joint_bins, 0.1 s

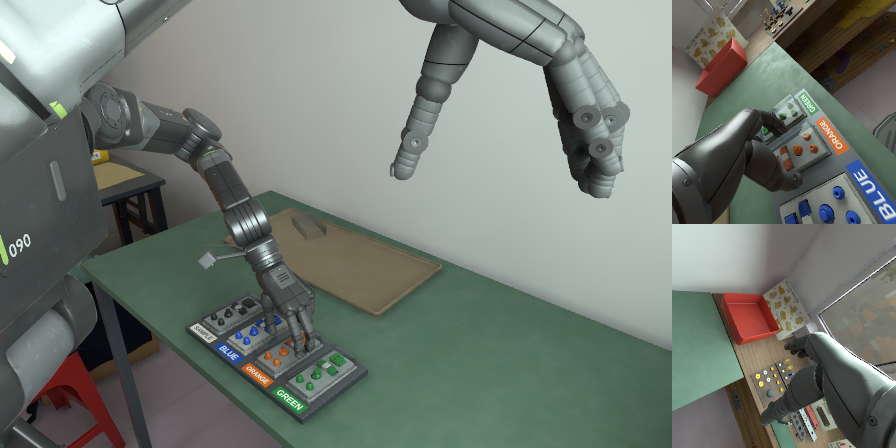R joints 115 30 -77 71 -103 92 -141, 580 -179 535, -1 -1 -100, 100 0 -1, 96, tips 15 -12 123, 21 106 124, 4 106 125, -13 107 122, -28 104 102. L joints 12 69 -50 128 33 -40 26, 312 218 49, 1 -1 -100, -79 61 -2, 68, tips 15 -5 124, 24 -88 126, 6 -88 125, -10 -40 65, -21 -39 57. Torso joints 315. Base. Camera 529 -522 661, -14 88 -45, 99 14 -3

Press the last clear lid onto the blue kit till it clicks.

128 128 128 128 128 128 128 255 128 128 128 128 128 128 128 128 128 128 128 128 128 128 128 123 141 134 132 128 134 139 180 128 128 128 128 128 128 128 128 128 128 128 128 128 128 129 128 128 128 128
